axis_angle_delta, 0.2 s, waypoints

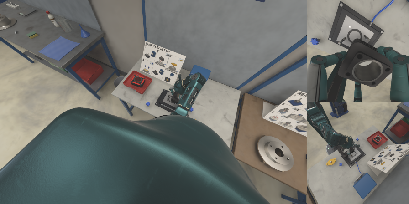R 510 77 207, -1 -2 -100, 5 -100 1, 95, tips 0 -39 151, 54 31 152, -58 33 153. Base. Camera 86 33 903, 36 23 -90, 53 -85 0

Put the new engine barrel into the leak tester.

position: 1.7 4.0 1.3; rotation: -0.97 -0.23 0.06 1.0; gripper: 8.1; thumb: 0.0 1.8 -0.6; index: -4.9 -2.9 -1.5; middle: 5.1 -2.8 -1.2
base: 0.0 0.0 0.0
